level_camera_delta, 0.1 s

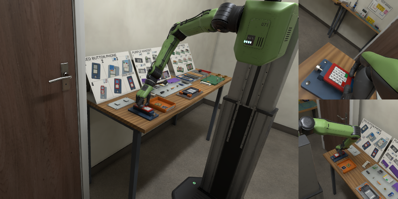R 17 547 1105, 0 100 0, -62 0 -79, 12, tips 17 27 105, 18 65 106, 6 44 74, -10 40 66. Base. Camera 584, 4 40 91, 100 -10 0

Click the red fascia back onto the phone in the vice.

R501501500500500500503t500499502i499503502m500500500r500500500 B500500500
